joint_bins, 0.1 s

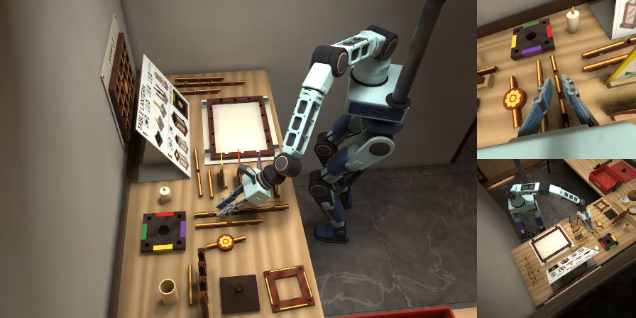R joints -60 69 16 62 97 -43 105, 450 664 37, 68 26 -69, 35 -94 0, 23. Torso joints 370. Base. Camera 203 1422 1173, 16 -65 -74, -97 -24 0

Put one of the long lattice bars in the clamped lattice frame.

128 129 128 127 127 128 129 43 128 128 128 128
